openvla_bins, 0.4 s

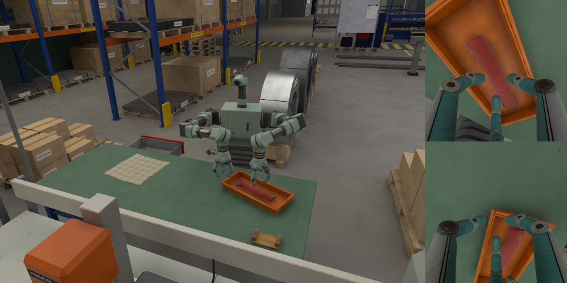R 59 181 1632, 3 90 43, 86 -24 44, 43, tips 0 -30 146, 25 14 146, -25 15 146. L 244 213 1552, 3 90 43, -66 34 -67, 46, tips 0 31 146, 27 -15 146, -27 -16 145. Base. Camera 1814, -3 -90 -43

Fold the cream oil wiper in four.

50 132 126 130 168 147 75 128 125 130 133 132 131 123 131 131 78 120 147 128 117 122 67 128 127 128 128 128 128 129 129 128 128 128 128
